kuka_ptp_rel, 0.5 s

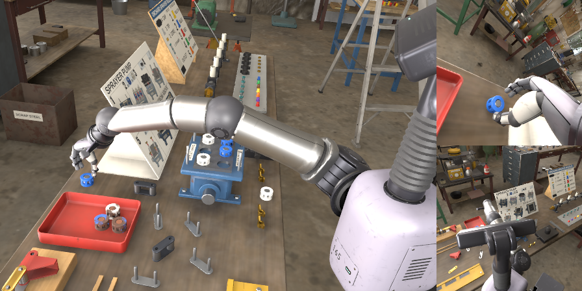R joints 117 13 -33 53 14 -32 17, 627 -460 50, -1 0 -100, 69 -73 -1, 43, tips 13 11 104, 20 67 105, 5 67 105, -8 34 55. Torso joints 698. Base. Camera 523 439 677, -23 -82 -52, -97 22 8

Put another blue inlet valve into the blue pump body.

PTP_REL {A1 -2.30, A2 0.33, A3 0.68, A4 -0.42, A5 0.26, A6 1.76, A7 0.45}
GRIP(30.6)
SET_thumb({thumb_x 0.0, thumb_y 7.1, thumb_z 0.1})
SET_index({index_x -0.4, index_y -6.2, index_z 0.0})
SET_middle({middle_x 0.0, middle_y -7.1, middle_z 0.1})
